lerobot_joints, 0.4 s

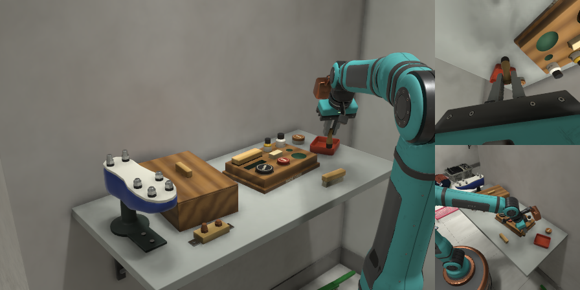R joints 22 -16 120 4 52 -12, 542 -184 117, 41 -11 -90, 23 97 -1, 16. Camera -588 658 640, 86 -34 -38, -38 -92 -2
{"j1.pos": 22.4, "j2.pos": -16.4, "j3.pos": 119.8, "j4.pos": 4.4, "j5.pos": 51.5, "j6.pos": -11.5, "grip.pos": 15}

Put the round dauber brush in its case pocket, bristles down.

{"j1.pos": 11.0, "j2.pos": -13.7, "j3.pos": 117.3, "j4.pos": 1.0, "j5.pos": 51.0, "j6.pos": -2.4, "grip.pos": 9}
